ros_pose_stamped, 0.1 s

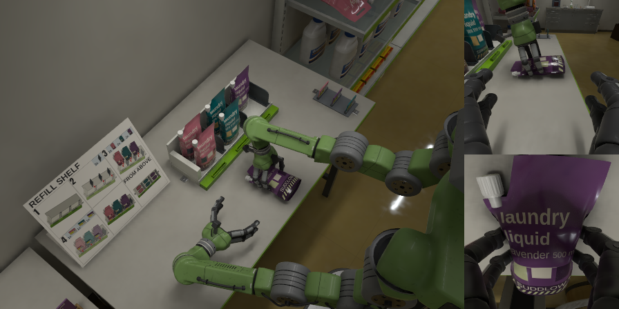R 554 -98 824, -29 -2 -96, 5 -100 0, 74, tips 18 -46 146, 18 44 147, -18 43 147, -18 -44 147. L 535 135 917, -1 -98 -21, -100 1 0, 124, tips 18 70 146, 18 -70 146, -18 -70 146, -18 70 147. Base. Camera 169 651 2195, 34 -45 -83, -80 -60 0
right_pose: {position: {x: 0.5536, y: -0.0982, z: 0.8240}, orientation: {x: 0.989, y: 0.024, z: -0.149, w: 0.004}}
right_gripper: {position: 0.0741}
right_thumb: {thumb_x: 0.0183, thumb_y: -0.0462, thumb_z: 0.1463}
right_index: {index_x: 0.0184, index_y: 0.0439, index_z: 0.1468}
right_middle: {middle_x: -0.0184, middle_y: 0.0430, middle_z: 0.1466}
right_ring: {ring_x: -0.0184, ring_y: -0.0436, ring_z: 0.1466}
left_pose: {position: {x: 0.5346, y: 0.1353, z: 0.9168}, orientation: {x: 0.547, y: -0.552, z: 0.443, w: 0.447}}
left_gripper: {position: 0.1238}
left_thumb: {thumb_x: 0.0182, thumb_y: 0.0697, thumb_z: 0.1463}
left_index: {index_x: 0.0184, index_y: -0.0701, index_z: 0.1464}
left_middle: {middle_x: -0.0184, middle_y: -0.0700, middle_z: 0.1463}
left_ring: {ring_x: -0.0184, ring_y: 0.0702, ring_z: 0.1467}
base: {forward: 0.0000, left: 0.0000, turn_left: 0.000}

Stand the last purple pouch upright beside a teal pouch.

right_pose: {position: {x: 0.5532, y: -0.0985, z: 0.8264}, orientation: {x: 0.992, y: 0.024, z: -0.128, w: 0.002}}
right_gripper: {position: 0.0598}
right_thumb: {thumb_x: 0.0183, thumb_y: -0.0421, thumb_z: 0.1463}
right_index: {index_x: 0.0184, index_y: 0.0385, index_z: 0.1467}
right_middle: {middle_x: -0.0184, middle_y: 0.0395, middle_z: 0.1467}
right_ring: {ring_x: -0.0184, ring_y: -0.0396, ring_z: 0.1466}
left_index: {index_x: 0.0184, index_y: -0.0708, index_z: 0.1459}
left_middle: {middle_x: -0.0184, middle_y: -0.0703, middle_z: 0.1462}
left_ring: {ring_x: -0.0184, ring_y: 0.0703, ring_z: 0.1462}
base: {forward: 0.0001, left: 0.0001, turn_left: 0.000}
